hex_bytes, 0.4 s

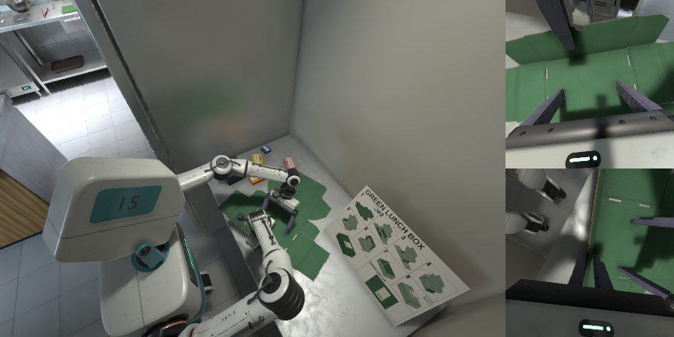R 2 1011 388, 6 100 6, 64 -9 77, 18. L 52 1047 497, -31 87 -38, -77 0 64, 128. Base. Camera 1066, -3 78 62, 100 4 0

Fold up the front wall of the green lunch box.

8018208228A98047FFFF886C7FD71E800800800001800800800
